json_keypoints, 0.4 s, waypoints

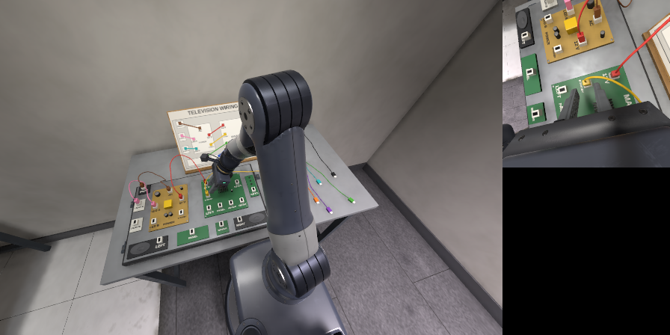R 433 198 113, -1 55 -84, 100 0 -1, 30. Base. Head -15 51. Camera 15 134 722, 61 -16 -78, -26 -97 0
{"arm": {"points": [433.3, 132.6, 213.4, 407.5, 198.3, 113.1, 457.6, 198.3, 112.8]}, "base": [0.0, 0.0, 0.000], "head": [-0.262, 0.889]}

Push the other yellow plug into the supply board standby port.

{"arm": {"points": [451.1, 121.3, 271.1, 422.8, 140.1, 153.2, 474.3, 144.4, 152.8]}, "base": [0.0, 0.2, 0.000], "head": [-0.261, 0.888]}
